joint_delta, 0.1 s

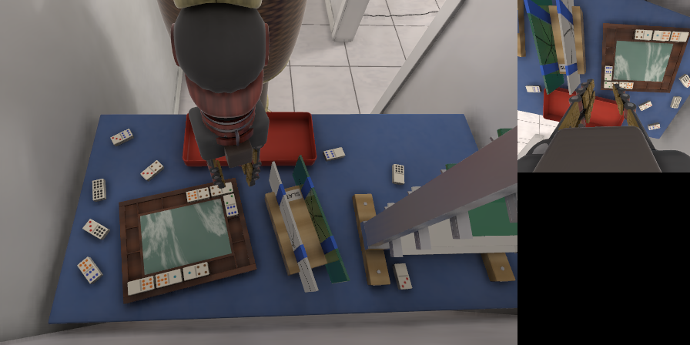R joints 0 22 37 100 0 19 -16, 518 -2 921, 1 0 -100, 28 -96 1, 39. Torso joints 355. Base. Camera 719 15 1374, -41 5 -91, 5 100 4

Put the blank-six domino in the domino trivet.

R445454495538501519398500 B500500500
